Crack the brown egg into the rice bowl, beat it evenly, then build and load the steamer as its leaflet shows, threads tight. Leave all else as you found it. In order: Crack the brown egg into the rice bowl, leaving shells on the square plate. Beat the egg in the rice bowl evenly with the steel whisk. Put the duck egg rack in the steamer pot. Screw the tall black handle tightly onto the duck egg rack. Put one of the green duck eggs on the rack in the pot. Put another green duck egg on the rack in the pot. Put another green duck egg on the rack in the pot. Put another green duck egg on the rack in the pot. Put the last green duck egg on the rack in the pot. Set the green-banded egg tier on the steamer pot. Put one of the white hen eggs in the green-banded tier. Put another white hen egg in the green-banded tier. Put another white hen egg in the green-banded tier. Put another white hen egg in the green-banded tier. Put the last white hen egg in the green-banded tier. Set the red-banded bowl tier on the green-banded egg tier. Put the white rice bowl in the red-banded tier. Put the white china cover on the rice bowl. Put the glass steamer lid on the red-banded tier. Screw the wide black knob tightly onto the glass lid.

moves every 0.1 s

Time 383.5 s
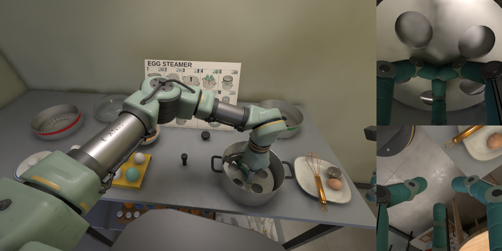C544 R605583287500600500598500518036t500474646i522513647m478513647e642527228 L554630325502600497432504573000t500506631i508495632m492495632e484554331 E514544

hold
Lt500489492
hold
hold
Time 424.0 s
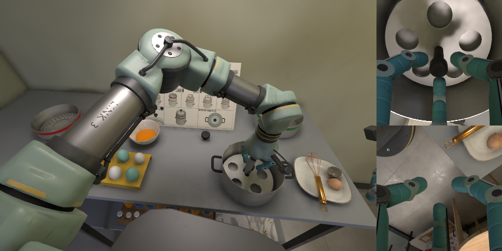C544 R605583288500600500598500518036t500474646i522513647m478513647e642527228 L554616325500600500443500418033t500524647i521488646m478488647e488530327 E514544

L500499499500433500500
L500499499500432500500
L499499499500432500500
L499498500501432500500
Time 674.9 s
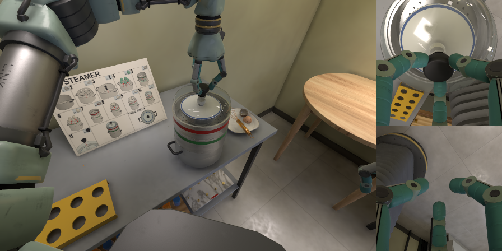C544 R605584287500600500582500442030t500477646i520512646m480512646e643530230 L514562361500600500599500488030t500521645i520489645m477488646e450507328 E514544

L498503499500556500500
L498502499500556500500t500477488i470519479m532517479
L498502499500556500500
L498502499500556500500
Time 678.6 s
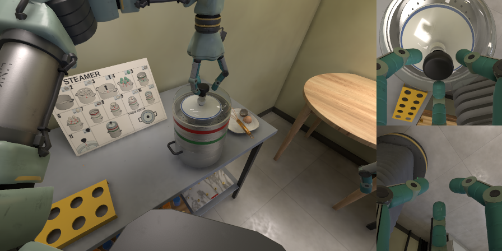C544 R605584287500600500582500442030t500477646i520512646m480512646e643530229 L514562361500600500600500501048t500532647i528484647m472484647e450507328 E514544

L498499499500434501500
L499499499500434501500
L498499499501433500500
L498499499500433500500
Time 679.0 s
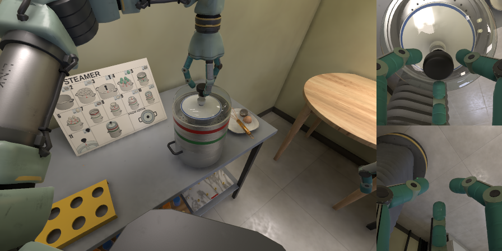C544 R605584287500600500582500442030t500477646i520512646m480512646e643530229 L514562361500600500569500572048t500532647i528484647m472484647e451507328 E514544

L497499498500433500500
L498499498500433500500
L498499499500433500500
L499499499500434500500
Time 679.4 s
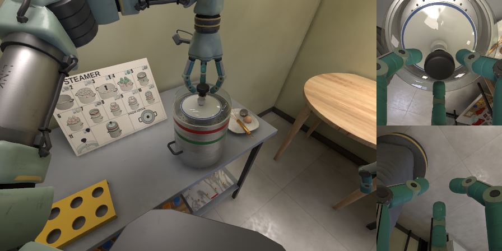C544 R605584287500600500582500442030t500477646i520512646m480512646e643530229 L513562361500600500496500600048t500532647i528484647m472484647e450508328 E514544

L498499499500434500500e502508504
L498498498500434500500
L498498498500433500500
L498499498500433500500
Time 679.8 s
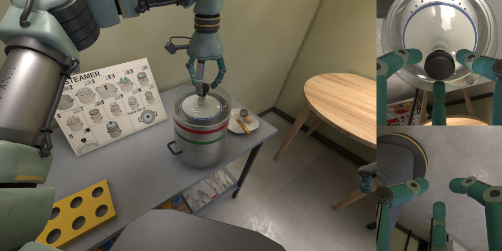C544 R605584287500600500582500442030t500477646i520512646m480512646e643530229 L513561361500600500433500574048t500532647i528484647m472484647e449510329 E514544

L499499498500435500500
L499499499500453500500
hold
hold
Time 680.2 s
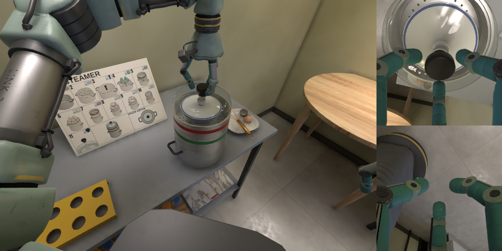C544 R605584287500600500582500442030t500477646i520512646m480512646e643530229 L513561360500600500401500514048t500532647i528484647m472484647e450511330 E514544

L498499499500499500500
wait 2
Lt500497500i497502500m503502500
Lt500495500i495503500m505503500
Lt500495500
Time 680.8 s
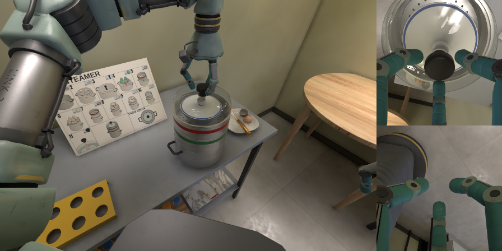C544 R605584287500600500582500442030t500477646i520512646m480512646e643530229 L513561360500600500401500511043t500529647i526485647m474485647e449511330 E514544

Lt500495500i495503500m505503500
Lt500495500i495503500m505503500
Lt500495500i495503500m502502500
L498500498t500499499i499501499
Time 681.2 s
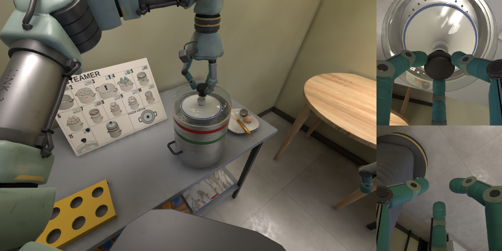C544 R605584287500600500582500442030t500477646i520512646m480512646e643530229 L513561361500600500401500511034t500525647i521488647m478487648e449511330 E514544

L499503498t500490496i487507494m514508494
L499506499t500481491i476514486m526515485
L499508499t500475487i470518480m532519478
L498508499t500473486i468518478m534520477
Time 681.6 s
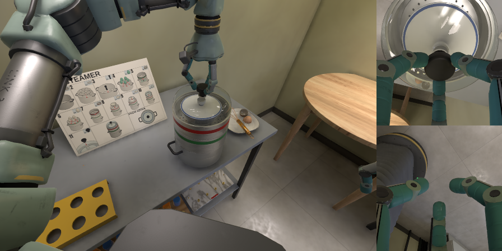C544 R605584287500600500582500442030t500477646i520512646m480512646e644530229 L513562361500600501401500511031t500524646i520489646m479488646e449512330 E514544

L498508499t500473486m533519477
L498509499i469518479
hold
L499509499499502500500
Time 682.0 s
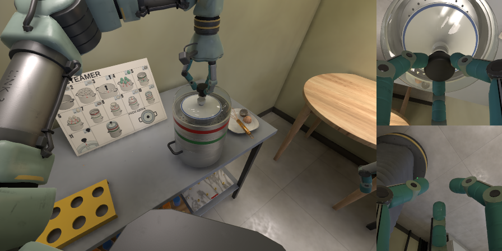C544 R605584288500600500582500442030t500477646i520512646m480512646e644530230 L513562361500600501401500511030t500523646i519488645m479487646e449512331 E514544

L499509499499517501500
L499509499499535501500
L499509500499549501500
L499509500499554500500
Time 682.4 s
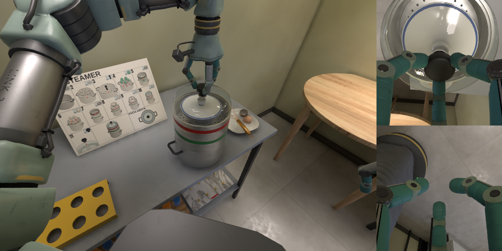C544 R605584288500600500582500442030t500477646i520512646m480512646e644530230 L513562361500600501409500541030t500523646i519488645m479488646e450511330 E514544

L499509500499555500500
L499509500500555500500
L499509500500555500500
L499509500500555500500
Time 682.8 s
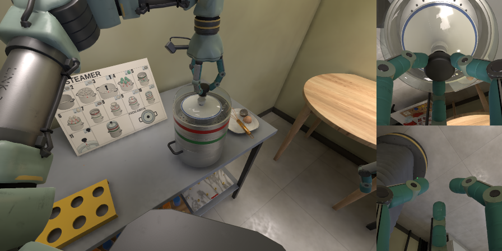C544 R605584288500600500582500442030t500477646i520512646m480512646e644530230 L513562361500600501446500584030t500523646i520488645m480488646e450510330 E514544

L499509500499555501500
L500509500499555501500
L500509499499556501500
L500509499500556500500
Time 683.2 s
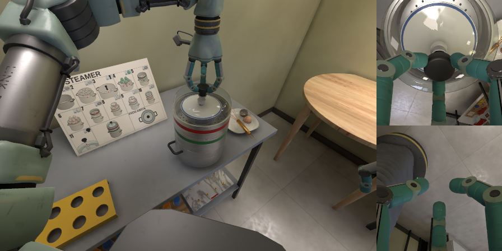C544 R605584288500600500582500442030t500477646i520512646m480512646e644530230 L513562361500600500516500599030t500523646i520488645m480487646e450509329 E514544

L500509499500556500500
L500509499499555500500
L500509499499555500500
L500509499499555500500
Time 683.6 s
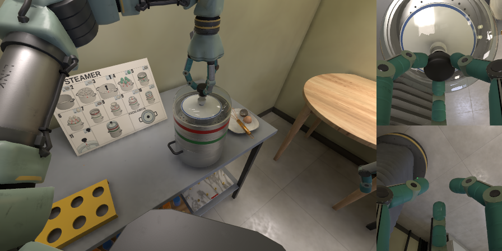C544 R605584288500600500582500442030t500477646i520512646m480512646e644530230 L514562361500600501567499574030t500523646i520488645m480487646e451508329 E514544

L500509499500556500500
L500509499500553501500
L500509498500545501500
L500509498499538501500
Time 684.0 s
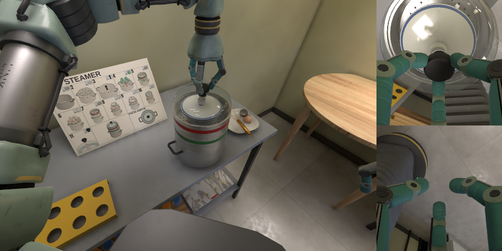C544 R605584288500600500582500442030t500477646i520512646m480512646e644530230 L514562361500600501599500513030t500523645i520488645m480487646e451507328 E514544

L500509498499534500500
L500509498499533500500
L500509498499532500500
L500509498499532500500
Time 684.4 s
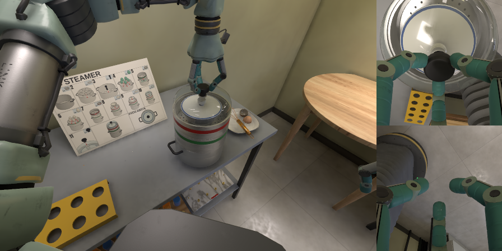C544 R605584288500600500582500442030t500477646i520512646m480512646e644530230 L514562361500600501597500474030t500523645i519488645m480487646e451507328 E514544

L500509498499533501500
L499509498500533500500
L499509498500533500500
L499508498500530500500
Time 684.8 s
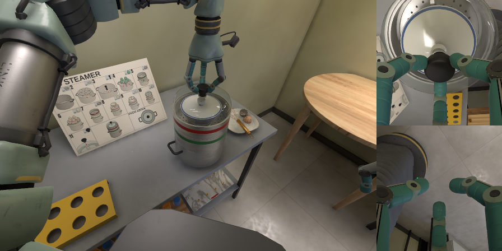C544 R605584288500600500582500442030t500477646i520512646m480512646e643530230 L514562361501600501580500441031t500523645i517486645m477489646e450507328 E514544

L498509498499523501500
L498509499499517501500
L498509499499513500500
L498509499500512500500
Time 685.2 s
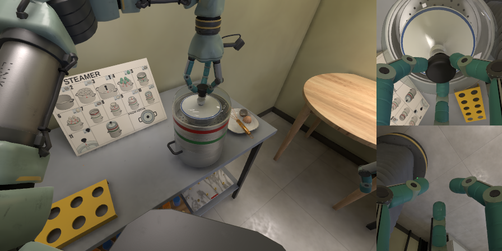C544 R605584288500600500582500442030t500477646i520512646m480512646e643530230 L514562361500600500565500424031t500523645i514485645m474491646e451506328 E514544

L497509498500512500500
L497509498500512500500
L497509498500512500500
L498499499500500500500
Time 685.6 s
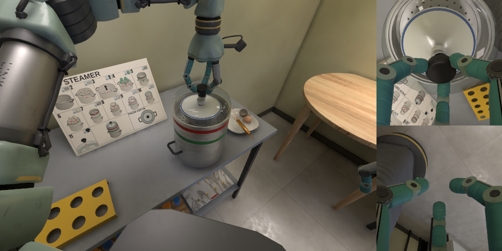C544 R604584288500600500582500442030t500477646i520512646m480512646e643530230 L514562361500600500555500416031t500523645i513484644m473493646e450506328 E514544

hold
hold
hold
hold
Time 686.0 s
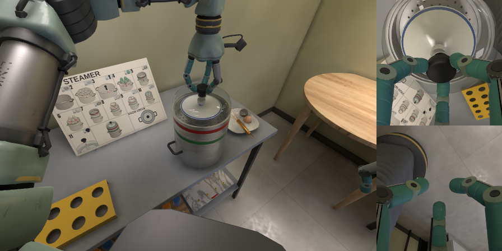C544 R604584287500600500582500442030t500477646i520512646m480512646e643530229 L514562361500600500558500418031t500523645i514485645m474492646e451506327 E514544

Lt500476488i475519481m536516479
Lt500488495i487511492m519508492
Lt500501500i500501500m501500500
Lt500502500i501500500m499499500
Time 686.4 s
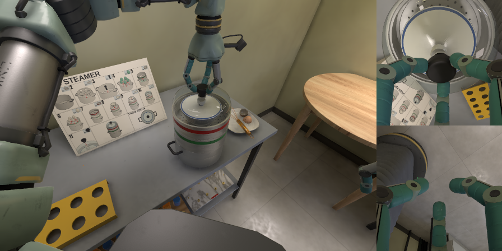C544 R605584287500600500582500442030t500477646i520512646m480512646e643530229 L514562361500600500558500418033t500524646i514484645m473491646e451506327 E514544

Lt500503500i502499500m498499500
Lt500503500i503499500m498498500
L499500499t500509500i512496500m494494500
Lt500509501i516496501m495492500
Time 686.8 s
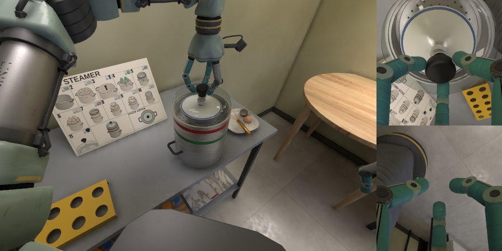C544 R605584287500600500582500442030t500477646i520512646m480512646e643530229 L514562361500600500557500418041t500528646i519482645m470489646e451506327 E514544

Li513498501m498494500
Lt500504501i507500501m500496500
Lm501498500
L498495499t500501500i501501500
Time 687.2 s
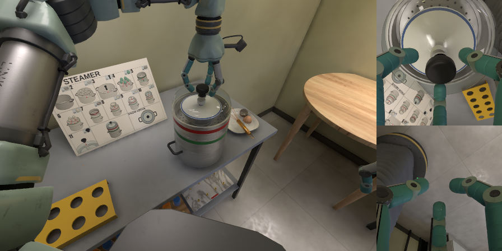C544 R605584287500600500582500442030t500477646i520512646m480512646e643530229 L514563361500600500557500418057t500536647i531481646m468482647e451506327 E514544

L498489499
L498478499i500501500
L499468499
L499469498
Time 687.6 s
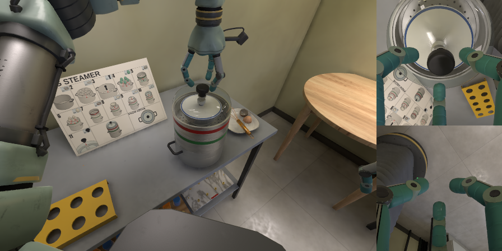C544 R605584287500600500582500442030t500477646i520512646m480512646e643530229 L514557361500600500557500418057t500536647i531482646m468482647e452503325 E514544

L499480498
hold
hold
hold
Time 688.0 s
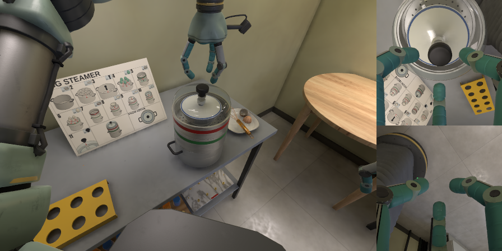C544 R605584287500600500582500442030t500477646i520512646m480512646e643530229 L514552361500600500557500418057t500536647i531482646m468482647e453501324 E514544

L498499499
hold
hold
hold
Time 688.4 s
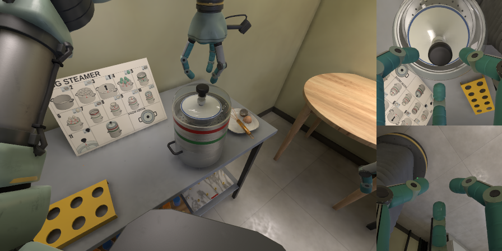C544 R605584287500600500582500442030t500477646i520512646m480512646e643530229 L514552361500600500557500418057t500536647i531482646m468482647e453500324 E514544

hold
L497497498
L492488496
L484481492500498500500
L469490487500496500500
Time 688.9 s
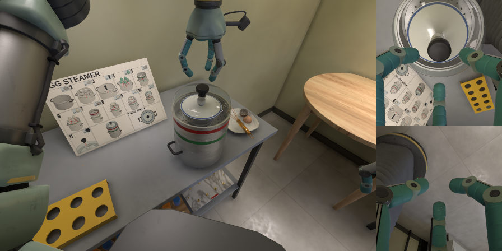C544 R605584287500600500582500442030t500477646i520512646m480512646e643530229 L512549360500600500558500418057t500536647i531482646m468482647e451499323 E514544

L455507481500495500500
L446522478500494500500
L443526477500494500500
L444527476500494500500
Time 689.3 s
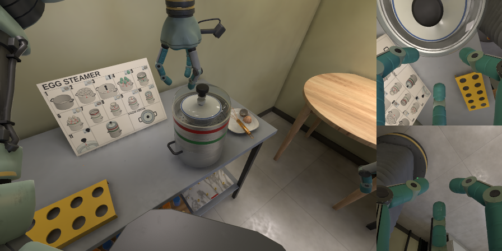C544 R604584287500600500582500442030t500477646i520512646m480512646e643530229 L498553354500600500562500422057t500536647i531482646m468482647e432500322 E514544

L445527476499494500500
L446527476500494500500
L446527476499494500500
L445528476500494500500
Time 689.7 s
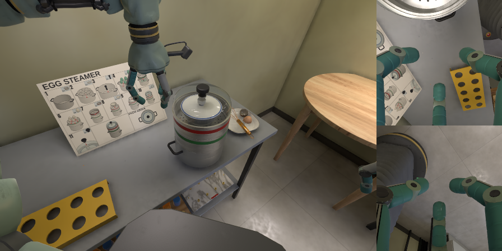C544 R605584287500600500582500442030t500477646i520512646m480512646e644530229 L477564345500600501569500427057t500536647i531482646m468482647e411507318 E514544

L445528477499494500500
L444528477500494500500
L445527477500494500500
L445527476500494501500
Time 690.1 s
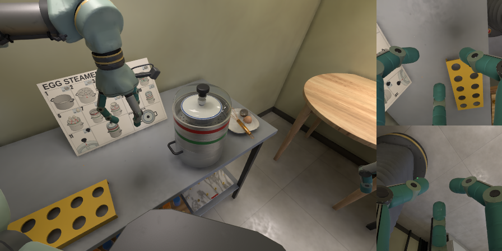C544 R605584287500600500582500442030t500477646i520512646m480512646e644530229 L458574338501600501574500432057t500536647i531482646m468482647e392516310 E514544

L447527477499494501500
L452524479499495501500
L460520482499495500500
L475512488
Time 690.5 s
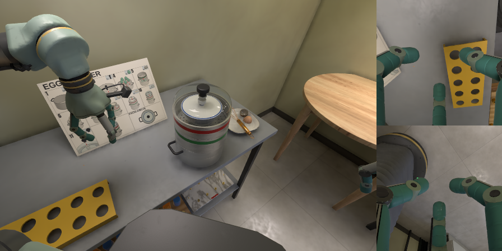C544 R605584288500600500582500442030t500477646i520512646m480512646e644530229 L441583331500600500578500437057t500536647i531482646m468482647e378526299 E514544

hold
hold
hold
hold
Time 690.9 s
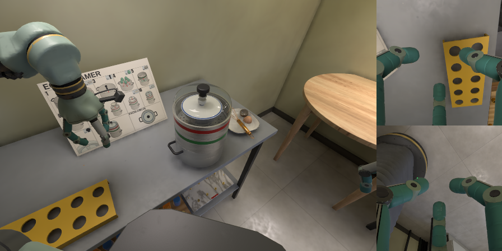C544 R605584288500600500582500442030t500477646i520512646m480512646e644530230 L438584330500600500579500439057t500536647i531482646m468482647e376529296 E514544

hold
L500499499
L500499500
hold
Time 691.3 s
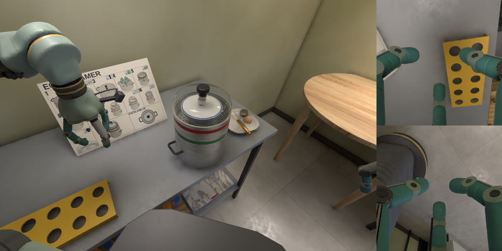C544 R605584288500600500582500442030t500477646i520512646m480512646e644530229 L438584330500600500579500439057t500536647i531482646m468482647e376528296 E514544

hold
hold
hold
hold
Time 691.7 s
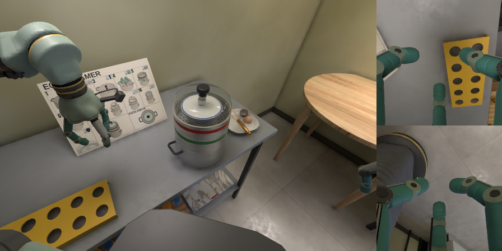C544 R605584288500600500582500442030t500477646i520512646m480512646e644530229 L438584330500600500579500439057t500536647i531482646m468482647e376528297 E514544

hold
hold
hold
hold
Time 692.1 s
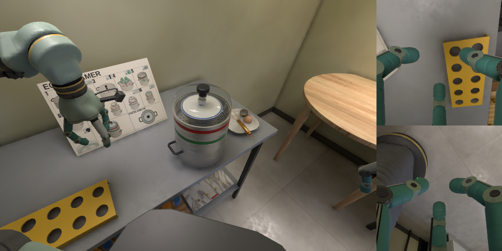C544 R605584288500600500582500442030t500477646i520512646m480512646e644530229 L438584330500600500579500439057t500536647i531482646m468482647e376528297 E514544

done
